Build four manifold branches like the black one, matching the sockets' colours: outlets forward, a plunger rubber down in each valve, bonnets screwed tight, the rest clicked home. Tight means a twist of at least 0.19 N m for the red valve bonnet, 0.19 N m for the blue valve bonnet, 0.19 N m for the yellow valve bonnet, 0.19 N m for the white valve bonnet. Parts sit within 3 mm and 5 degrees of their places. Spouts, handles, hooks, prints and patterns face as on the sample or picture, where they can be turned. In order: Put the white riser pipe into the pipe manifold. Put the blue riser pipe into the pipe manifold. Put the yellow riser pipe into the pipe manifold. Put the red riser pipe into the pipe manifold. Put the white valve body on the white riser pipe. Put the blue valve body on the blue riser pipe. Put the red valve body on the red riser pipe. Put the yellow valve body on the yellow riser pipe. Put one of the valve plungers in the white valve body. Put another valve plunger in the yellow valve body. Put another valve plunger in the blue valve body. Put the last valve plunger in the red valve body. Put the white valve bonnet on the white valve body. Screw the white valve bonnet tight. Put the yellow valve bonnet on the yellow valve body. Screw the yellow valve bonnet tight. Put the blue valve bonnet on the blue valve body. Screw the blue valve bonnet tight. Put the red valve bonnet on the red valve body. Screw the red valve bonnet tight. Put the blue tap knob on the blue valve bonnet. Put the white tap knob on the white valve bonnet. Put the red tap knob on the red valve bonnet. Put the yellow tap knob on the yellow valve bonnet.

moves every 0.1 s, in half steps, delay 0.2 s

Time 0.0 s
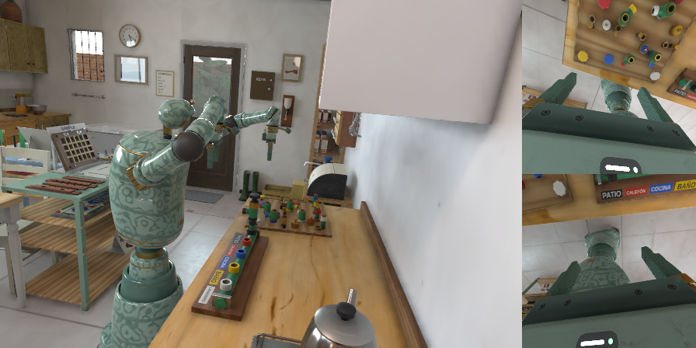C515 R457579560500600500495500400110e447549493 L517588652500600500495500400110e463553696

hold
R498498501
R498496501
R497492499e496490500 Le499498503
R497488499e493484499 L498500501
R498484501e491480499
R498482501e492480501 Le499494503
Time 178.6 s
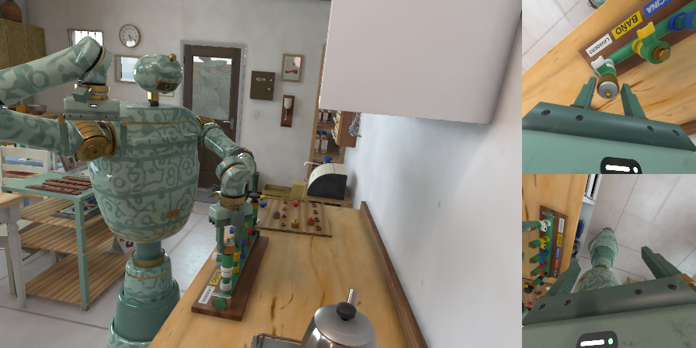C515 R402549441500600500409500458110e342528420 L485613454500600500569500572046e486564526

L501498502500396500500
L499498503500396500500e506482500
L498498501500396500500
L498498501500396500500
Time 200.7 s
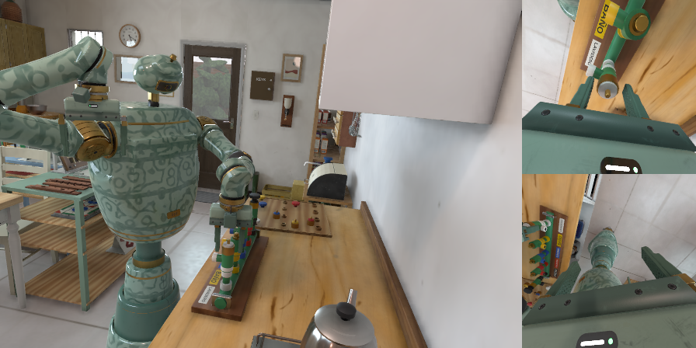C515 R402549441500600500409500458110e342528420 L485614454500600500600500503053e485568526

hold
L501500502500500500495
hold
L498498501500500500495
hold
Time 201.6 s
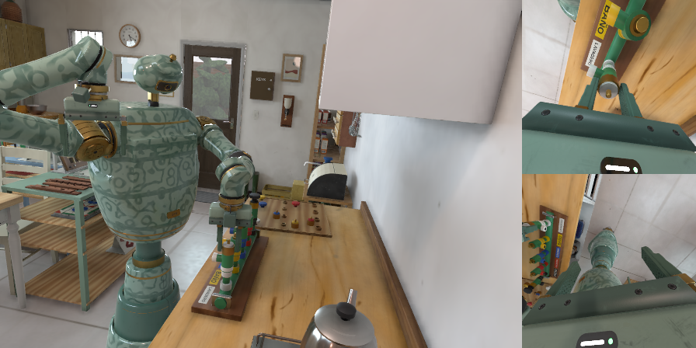C515 R402549441500600500409500458110e342528421 L484614454500600500600500503037e485568526

L503500501500504500500
L503500501500528500500e502494499
L501500502500554500495
L503500501500566500500
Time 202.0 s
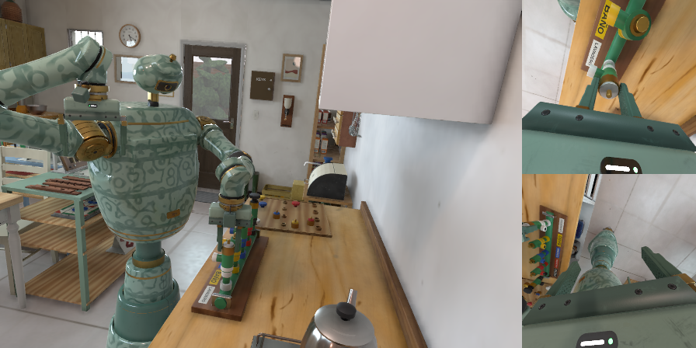C515 R402549441500600500409500458110e342528421 L484614454500600500600500498036e485567526

L503500501500564500500
L503500501500540500500
hold
hold
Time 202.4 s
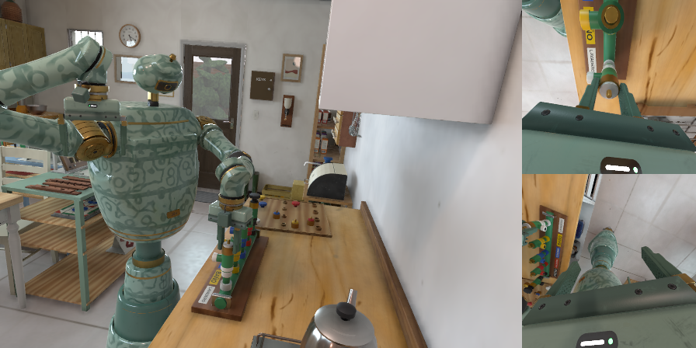C515 R402549441500600500409500458110e342528420 L484614454500600500589500455036e485568526

hold
L503500501500500500510
hold
hold
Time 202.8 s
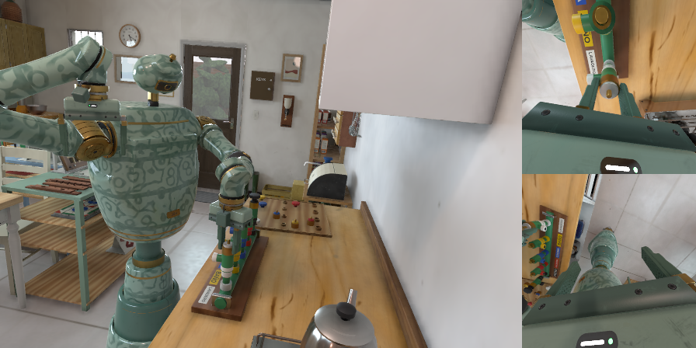C515 R402549441500600500409500458110e342528420 L484614454500600500588500452038e485568526

hold
L498498501500480500500
L498498501500444500500
L498498501500418500500
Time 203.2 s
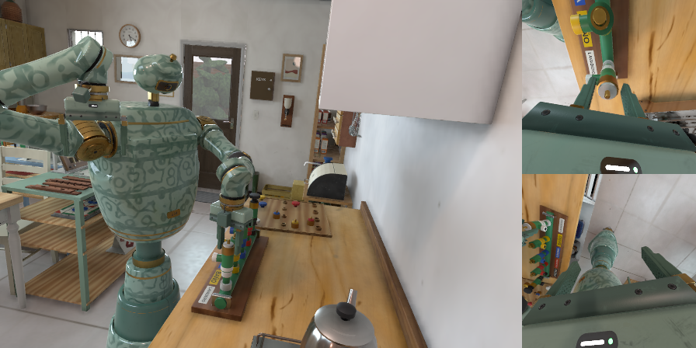C515 R402549441500600500409500458110e342528420 L485614454500600500591500458046e485568526

L500498500500412500500
L501498502500412500500
L499498503500410500500
L498500501500412500500
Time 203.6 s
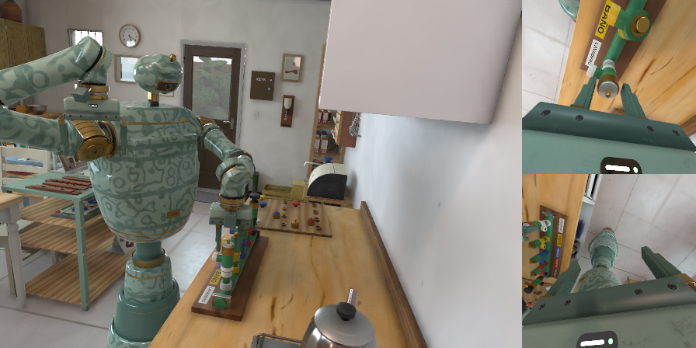C515 R402549441500600500409500458110e342528420 L485614454500600500598500521046e486567526

L500500500500412500500
L500498500500432500500
L501498502500468500500
hold
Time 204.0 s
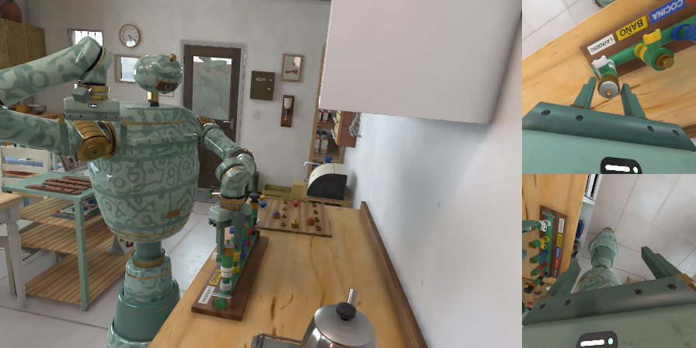C515 R402549441500600500409500458110e342528420 L484614454500600500568500574046e486565526

hold
L498500501500500500495
hold
L500498500500502500495
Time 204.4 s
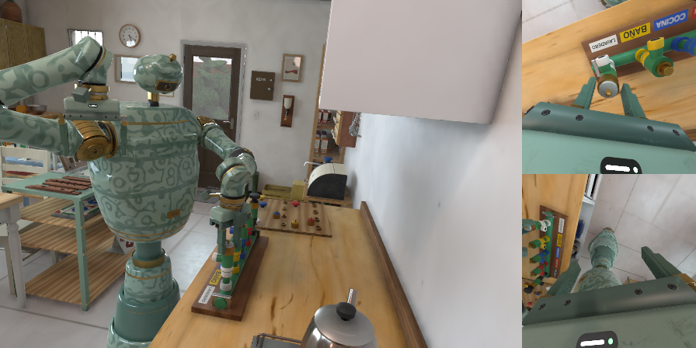C515 R402549441500600500409500458110e342528420 L485614454500600500565500576041e487565526

hold
L501498502500500500495
hold
L501498502500506500500
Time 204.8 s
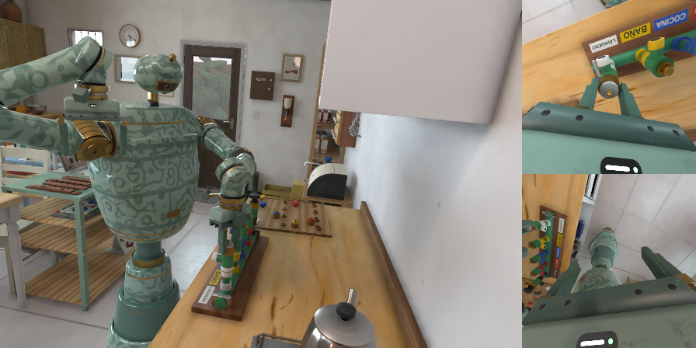C515 R402549441500600500409500458110e342528420 L484614454500600500565500576036e486565526

L501500502500516500500
L501500502500520500500
L501500502500518500500
L501500502500514500500
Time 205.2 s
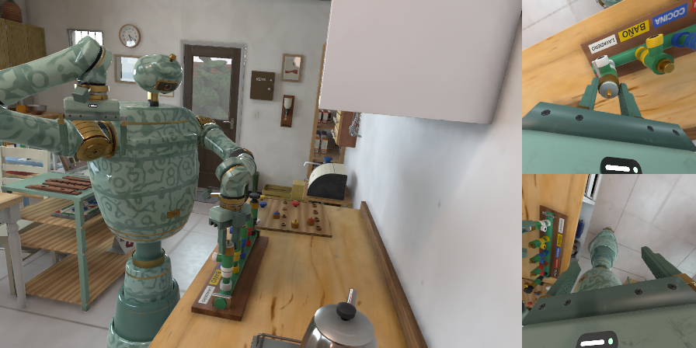C515 R402549441500600500409500458110e342528420 L484614454500600500572500570036e486566526

hold
hold
L501500502500518500500
L501500502500532500500
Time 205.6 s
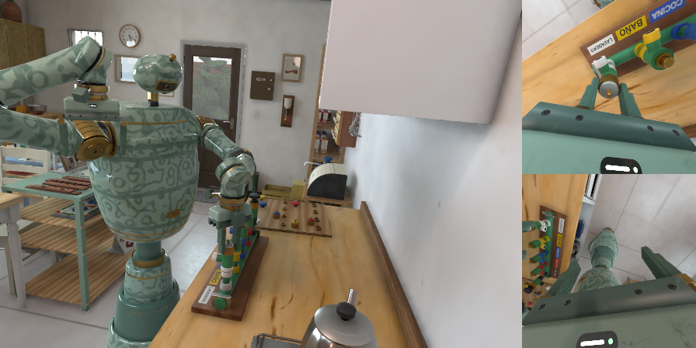C515 R402549441500600500409500458110e342528420 L484614454500600500576500565036e486566526

L501500502500524500500
hold
hold
L501500502500502500517
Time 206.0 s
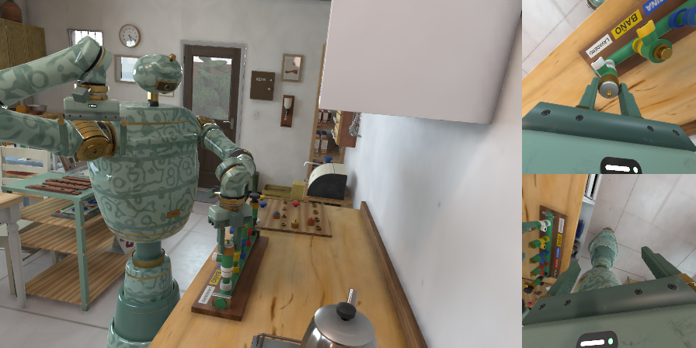C515 R402549441500600500409500458110e342528420 L484614454500600500585500553036e486566526

hold
hold
hold
hold
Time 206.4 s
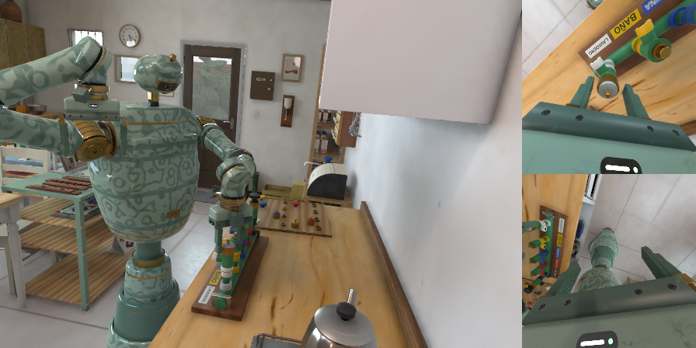C515 R402549441500600500409500458110e342528420 L485614454500600500585500552053e486566526

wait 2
L500498500500500500494
hold
L498500501500500500494
hold
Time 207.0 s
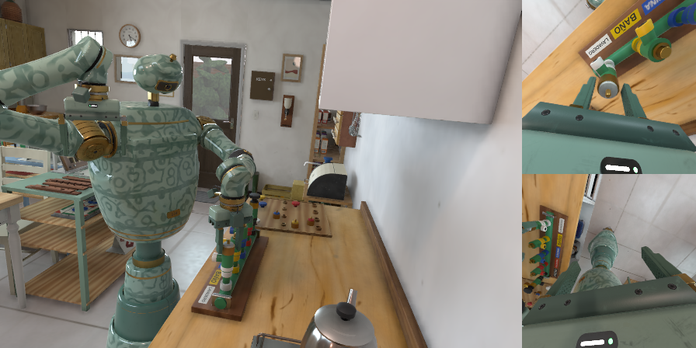C515 R402549441500600500409500458110e342528420 L485614454500600500585500552047e486566526

L501500502500500500494
hold
L501498502499500498494
hold
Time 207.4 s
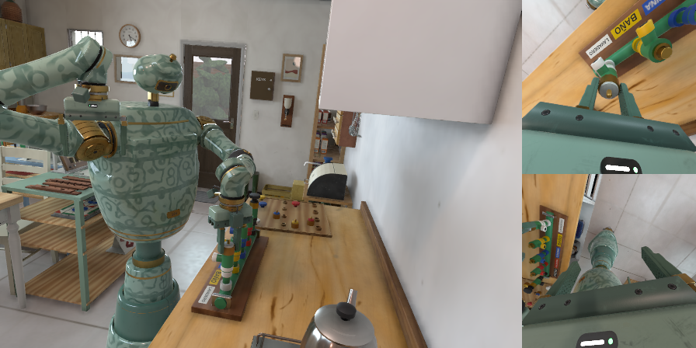C515 R402549441500600500409500458110e342528420 L484614454500600500585500552036e486566526

L501498502500516500500
L501498502500544500500
L501498502500548500500
L501498502500526500500
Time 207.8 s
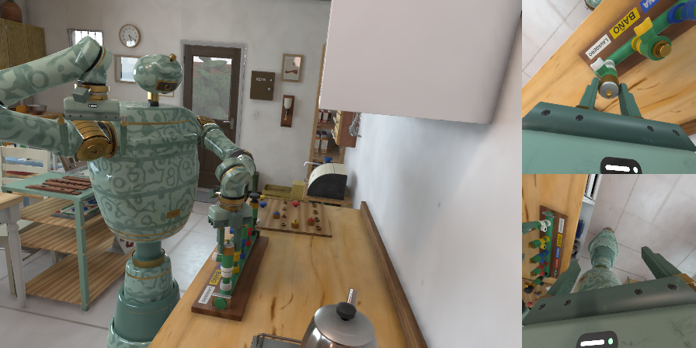C515 R402549441500600500409500458110e342528420 L484614454500600500592500539036e486567526

hold
hold
L501498502500504500517
hold
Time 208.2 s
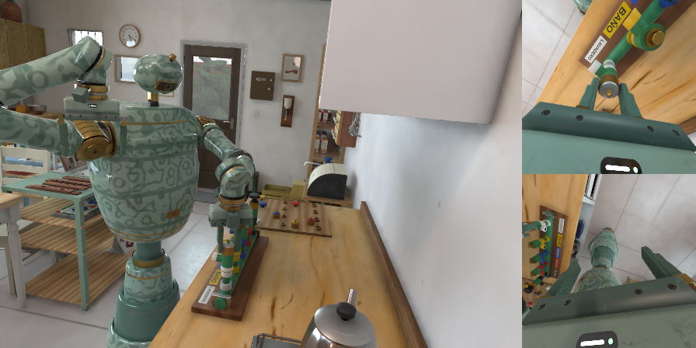C515 R402549441500600500409500458110e342528420 L484614454500600500595500530036e485567526

hold
hold
hold
hold
